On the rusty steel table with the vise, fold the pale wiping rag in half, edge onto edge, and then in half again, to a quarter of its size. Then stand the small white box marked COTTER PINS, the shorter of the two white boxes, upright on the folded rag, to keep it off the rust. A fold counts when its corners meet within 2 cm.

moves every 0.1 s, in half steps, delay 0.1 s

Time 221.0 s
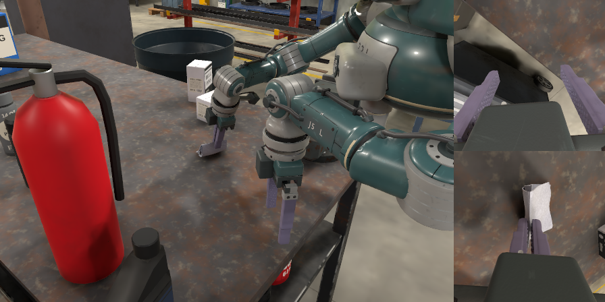C532 R493629467486592536467461586005e543573483 L523610368500600500487500599080e555553323

R501504496507500504500
R503508490516500506500
R508512481523500510500
R510514477529500512500
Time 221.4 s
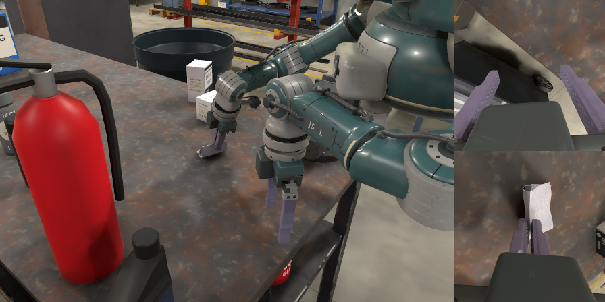C532 R494630466484589542468455583005e542574481 L523610368500600500487500599080e555553323

R511514475534500513500
R511514475534500513500
R510512477531500513500
R510514477529500512500
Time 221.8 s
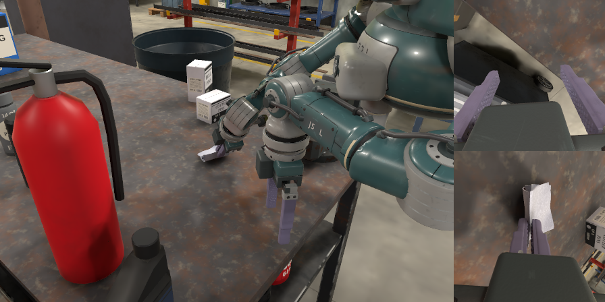C532 R496633461477576560472435571005e542577471 L523610368500600500487500599080e555553323

R510514477528498511500
R510512477526498509500
R507510482522500508500
R505506485515500507500
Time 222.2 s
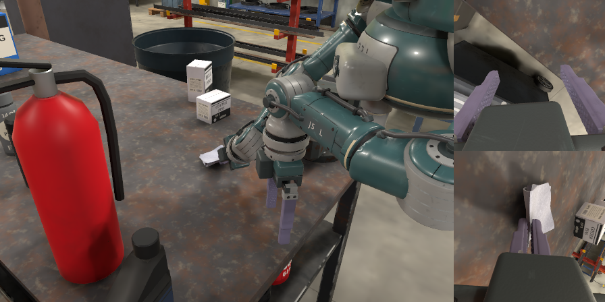C532 R497635457471562573477422558005e543580459 L523610368500600500487500599080e555553323

R502504491507500504500
hold
hold
hold
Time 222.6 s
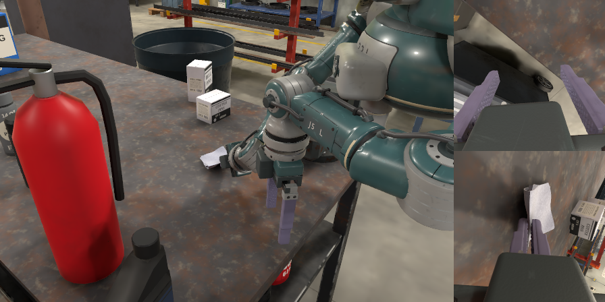C532 R498636456470557576479418553005e544581453 L523610368500600500487500599080e555553323

R500498503500500500510
R499496504500500500518
R498494506
R498492506500500500523
R499492504
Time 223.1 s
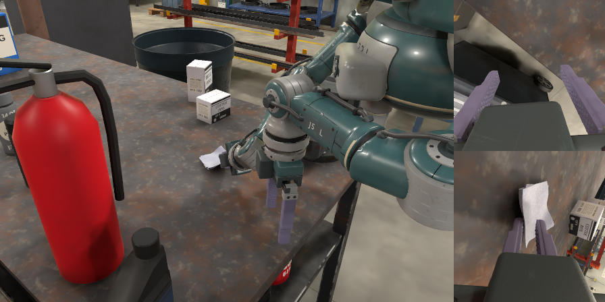C532 R497635456470558576479418554020e544580454 L523610368500600500487500599080e555553323

R499492504
hold
R498498499
R505500485
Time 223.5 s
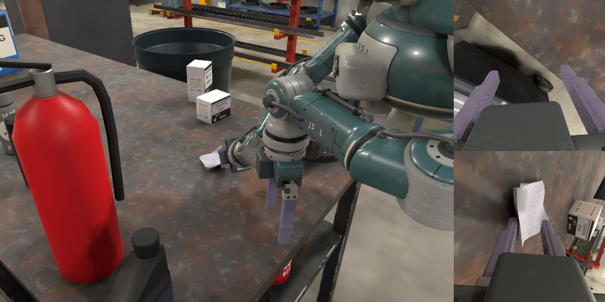C532 R497634457470557576479418554030e543580455 L523610368500600500487500599080e555553323

R512498471
R518496457
R516494451496500499500e498492469
R511486454487498497500e467464493
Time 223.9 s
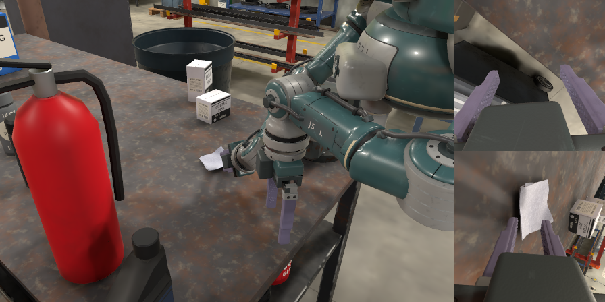C532 R499633451470558576479418554030e544580452 L523610368500600500487500599080e555553323

R509478474482500493500e448444521
R509472492479502490500e453450539
R508474497481502489500e471466541
R505474494481502492500e480474536
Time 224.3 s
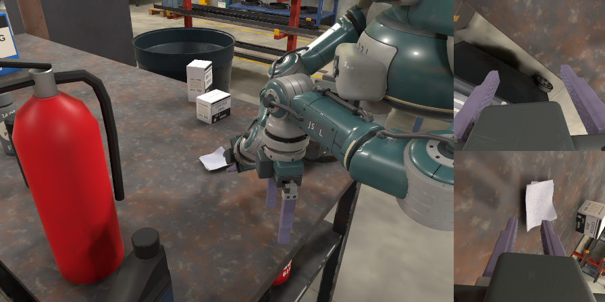C532 R501629446472567569476426563030e537573454 L523610368500600500487500599080e555553323

R503482497487500494500e486480522
R501490498
R500500500498500499500
R500500500
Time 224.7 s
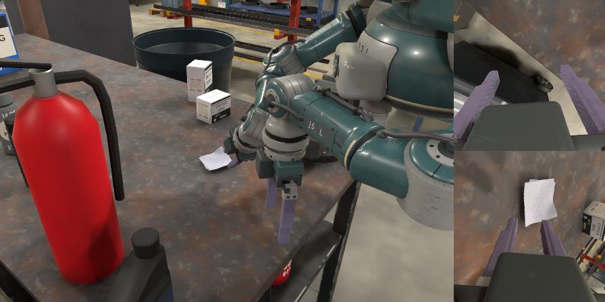C532 R502626445475573563473432568030e534569459 L523610368500600500487500599080e555553323

hold
R500498503497500497496
R495496512488500495500e490484531
R492494525478498492488e485470561
R489490538466496487500e487456592
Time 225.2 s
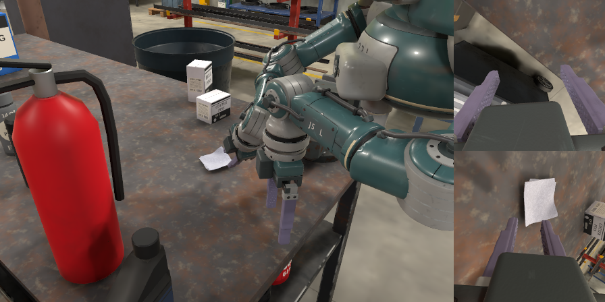C532 R502626446476575561472434570030e534568461 L523610368500600500487500599080e555553323

R489488546459496481481e500454611
R487490552453494478500
R487496555453494478493
R486504556454492479500
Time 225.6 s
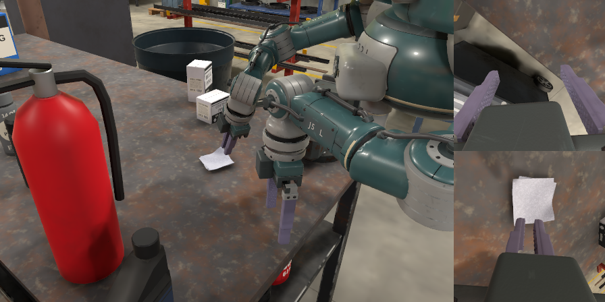C532 R499624454484591539464458583011e533560480 L523610368500600500487500599080e555553323

R487512558457492479495
R487518558460492482500
R490522552466494484500
R494528534479496490500
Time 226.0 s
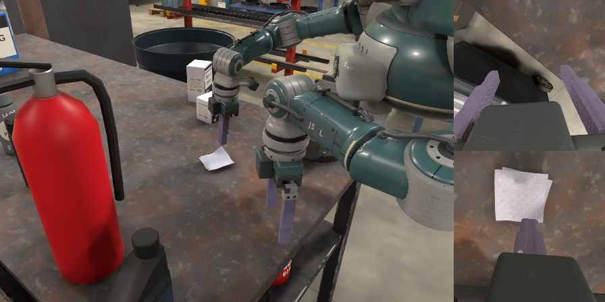C532 R497626465495599510456489589000e541557496 L523610368500600500487500599080e555553323

R498532517488498495500
R503534508
R506530505
R509524505
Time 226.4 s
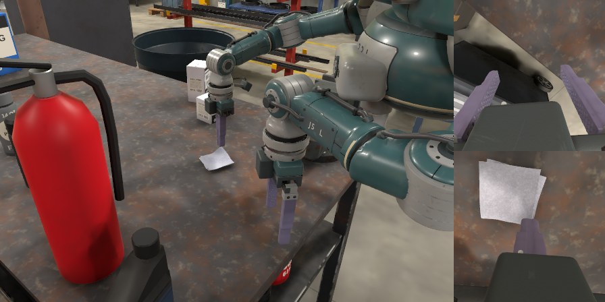C532 R496631470500600499454501589000e543558498 L523610368500600500487500599080e555553323

R510520503
R509520505
R509520502
R504516501
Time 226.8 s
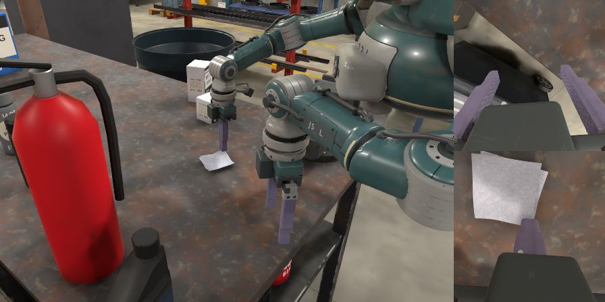C532 R498636471500600499454500589000e544560498 L523610368500600500487500599080e555553323

R503510500
hold
hold
hold
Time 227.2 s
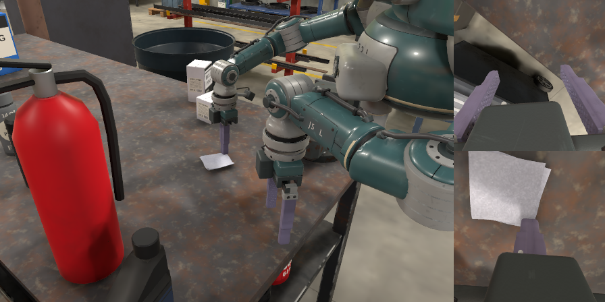C532 R499638471500600500454500589000e545560498 L523610368500600500487500599080e555553323

R499476502500500500510
R498452509502498501523
R493432533503494503500
R489428562504488501534
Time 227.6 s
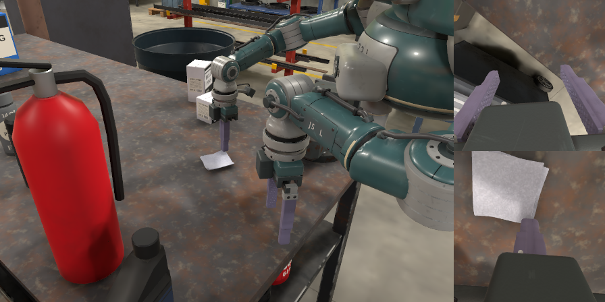C532 R499634472499600500454500589001e545559499 L523610368500600500487500599080e555553323

R485426585506484502500
R485428595506484502528
R483430596506484505500
R483432596506484505521
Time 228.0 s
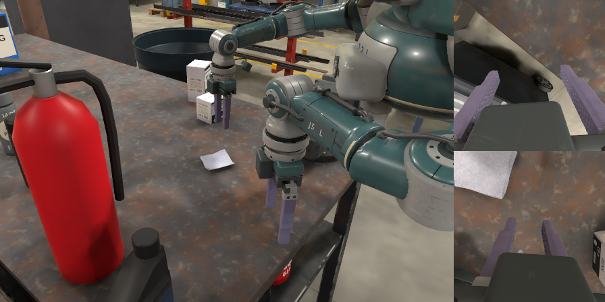C532 R496620486497600503446496584037e549552505 L523610368500600500487500599080e555553323

R482430598506482505500
R483430596507482504515
R483430596507482504500
R483432596507482504513
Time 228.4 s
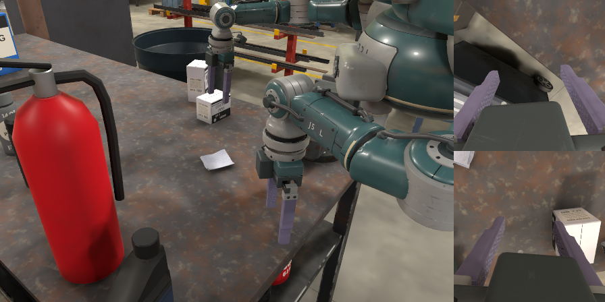C532 R493606504494600506437491577067e552546509 L523610368500600500487500599080e555553323

R482442598506482505500
R482460595506484505500
R483492591505486504500
R485520579506490502500
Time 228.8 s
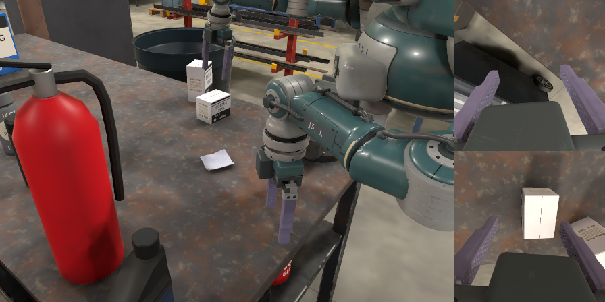C532 R490595523490599508429487569080e551542509 L523610368500600500487500599080e555553323

R491526548
R496514520504498501500
hold
hold
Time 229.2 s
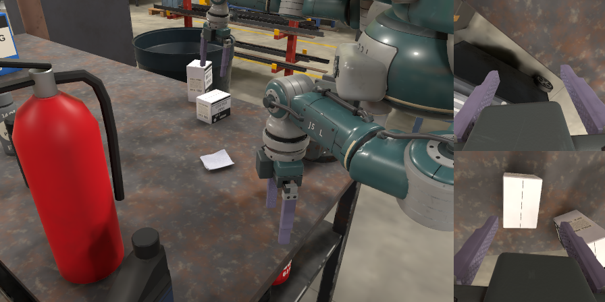C532 R488598533488599510426485566080e546542505 L523610368500600500487500599080e555553323

hold
R500506500 L500504500
R500518500e500512500 L500518500e500516500
R500536500e500528500 L500536500e500534500
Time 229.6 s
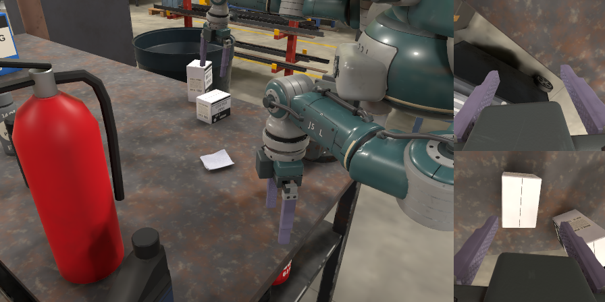C532 R488598534488599510426484565080e546542506 L523610368500600500487500599080e555553323

R500550500e500544500 L500550500e500548500
R500556500e500550500 L500556500e500552500
R500556500e500552500 L500556500e500552500
R500546500e500548500 L500546500e500548500
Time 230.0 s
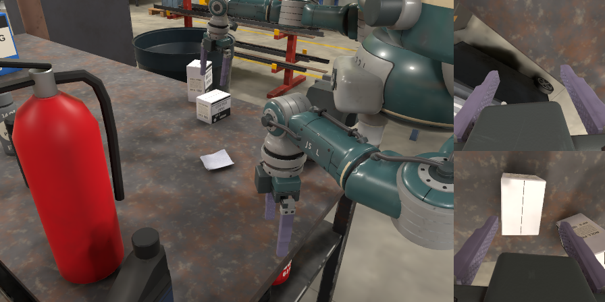C532 R488607534488599510426484565080e546549506 L523619368500600500487500599080e555561323

R500528500e500538500 L500528500e498536499
hold
hold
hold
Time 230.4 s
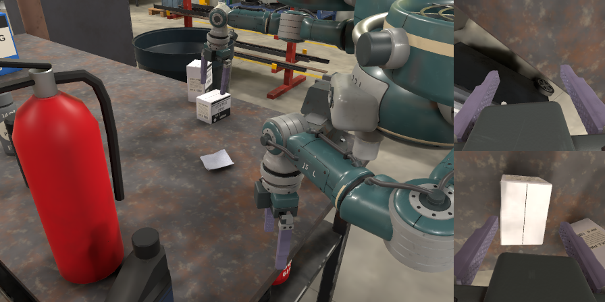C532 R488614534488599510426484565080e546557506 L523625368500600500487500599080e555568323

hold
hold
R501518498
R504534498
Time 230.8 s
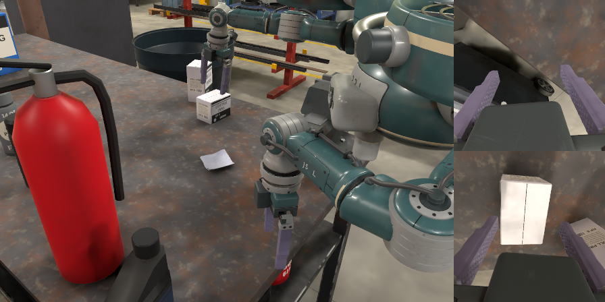C532 R488613534488599510426484565080e546557506 L523625368500600500487500599080e555568323

R506546500
R503546500
R499548502
R499546502
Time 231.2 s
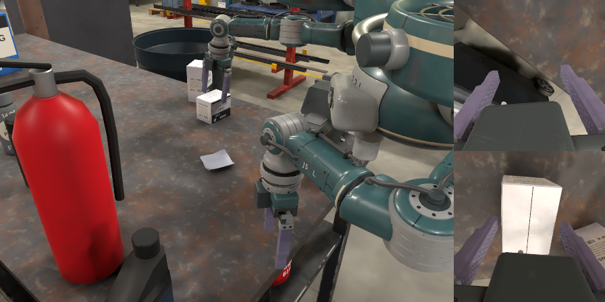C532 R489622534488599510426484565080e547560506 L523625368500600500487500599080e555568323

R500530500
hold
hold
R500500500500500500495
hold
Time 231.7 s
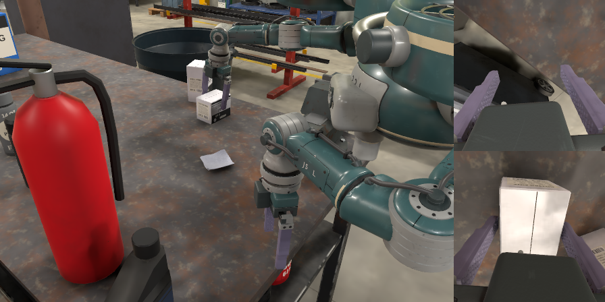C532 R489627534488599510426484565080e547562505 L523625368500600500487500599080e555568323

R500500500500500500495
hold
R500500500500500500495
hold
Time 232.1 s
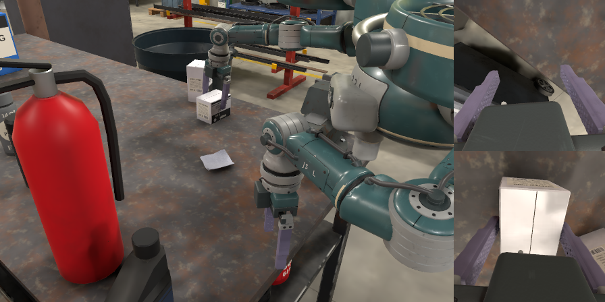C532 R489627534488599510426484565074e547562505 L523625368500600500487500599080e555568323

R500500500500500500495
R500500500500500500504
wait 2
R500494500
R498486499
R498474499
R498468499
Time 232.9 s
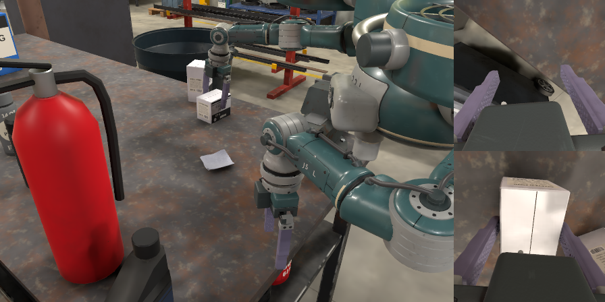C532 R489626533488599510426484565073e547562505 L523625368500600500487500599080e555568323

R500464500
R500464500
R501470498
R501478498
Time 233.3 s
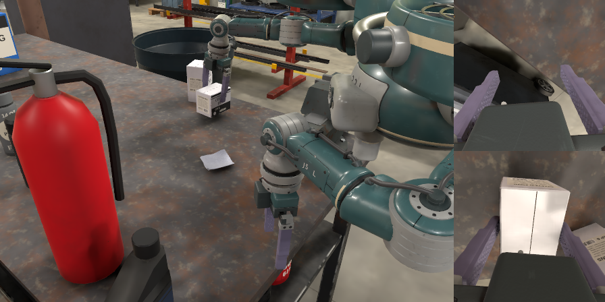C532 R489620533488599510426484565073e547559506 L523625368500600500487500599080e555568323

R500488500
hold
hold
R500498479500490500500
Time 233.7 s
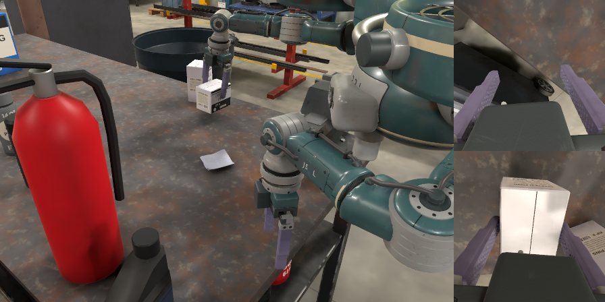C532 R489617533488599510426484565073e548558507 L523625368500600500487500599080e555568323

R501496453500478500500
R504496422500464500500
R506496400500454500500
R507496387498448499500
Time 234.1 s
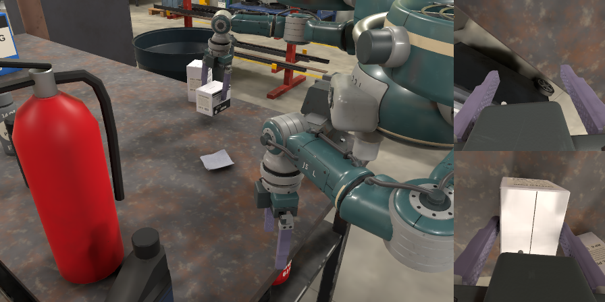C532 R489616526487599509418484556073e551559509 L523625368500600500487500599080e555568323

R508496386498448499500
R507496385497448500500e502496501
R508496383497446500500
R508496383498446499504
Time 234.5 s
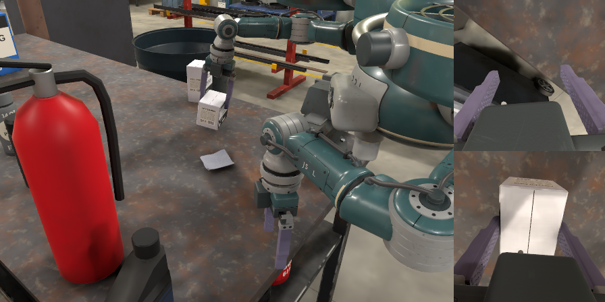C532 R491616501484599504403484521068e554559511 L523625368500600500487500599080e555568323

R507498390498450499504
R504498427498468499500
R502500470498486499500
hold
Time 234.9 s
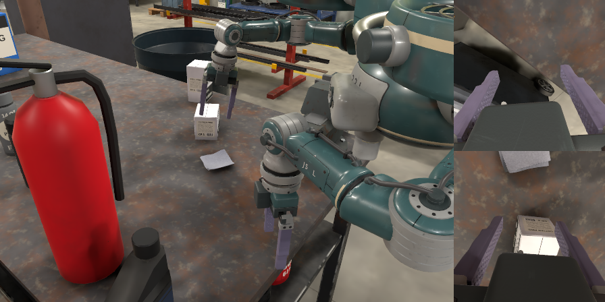C532 R492615484484599499401484494068e551560509 L523625368500600500487500599080e555568323

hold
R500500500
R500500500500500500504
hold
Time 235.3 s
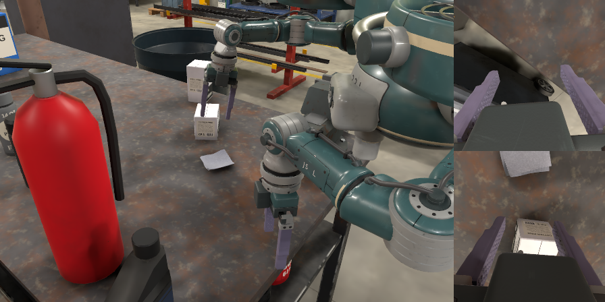C532 R492615484485599499401485493062e551560509 L523625368500600500487500599080e555568323

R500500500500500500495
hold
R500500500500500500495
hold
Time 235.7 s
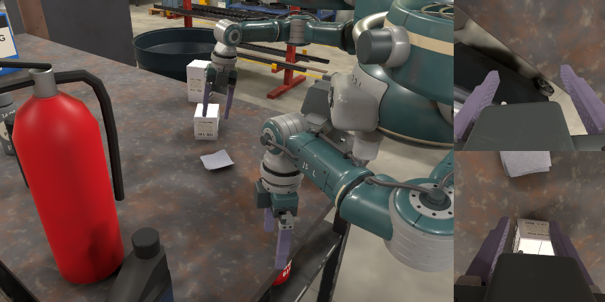C532 R492615484485599499401485493051e551560509 L523625368500600500487500599080e555568323

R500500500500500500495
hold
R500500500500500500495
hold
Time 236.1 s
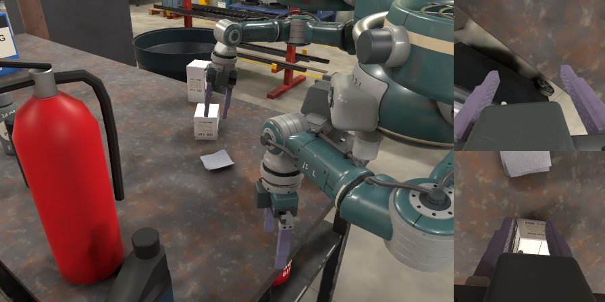C532 R492615484485599499401485493041e551560509 L523625368500600500487500599080e555568323

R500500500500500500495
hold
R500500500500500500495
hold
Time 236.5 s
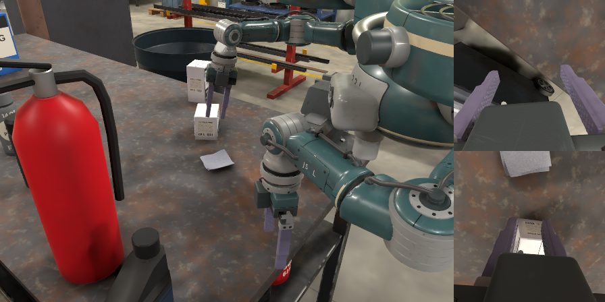C532 R492615484485599499401485493031e551560509 L523625368500600500487500599080e555568323

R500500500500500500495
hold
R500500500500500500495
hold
